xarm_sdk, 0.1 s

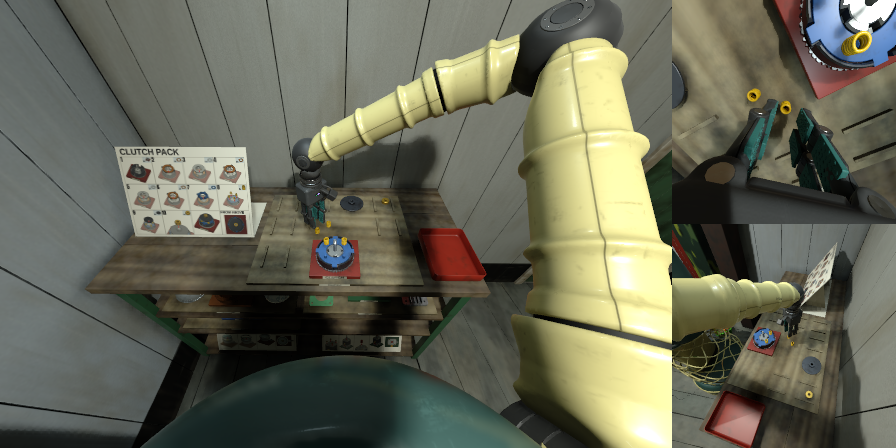R 684 13 875, 0 0 -100, -63 78 0, 28. Base. Head -5 45. Camera 131 -8 1395, 71 -7 -71, -9 -100 0
arm.set_servo_cartesian([684.3, 12.7, 875.2, -179.9, 0.0, -140.9])
arm.set_gripper_position(211)
base.move(0.0, 0.0, 0.0)
head.move(-5.4, 44.8)

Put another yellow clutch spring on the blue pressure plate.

arm.set_servo_cartesian([677.3, 7.4, 852.4, -179.8, 0.0, -140.9])
base.move(0.1, 0.0, 0.0)
